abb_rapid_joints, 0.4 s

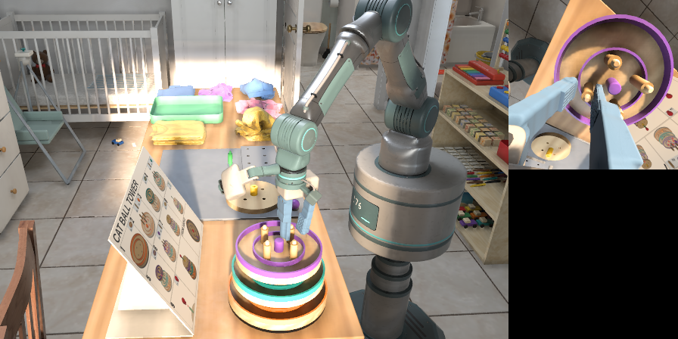R joints -26 34 93 -1 52 116, 558 256 169, 1 -1 -100, 100 1 1, 27. Torso joints 170. Base. Camera 977 1077 823, -33 -82 -47, -93 37 1
MoveAbsJ [-26.2,33.6,93.3,-0.9,52.4,116.3], vmax, fine, tool0;
g_MoveTo 27.3;
Set_torso [170.1];
Set_base [0.0,0.0,0.0];

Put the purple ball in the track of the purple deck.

MoveAbsJ [-25.8,31.1,91.6,-0.9,56.8,115.8], vmax, fine, tool0;
g_MoveTo 39.3;
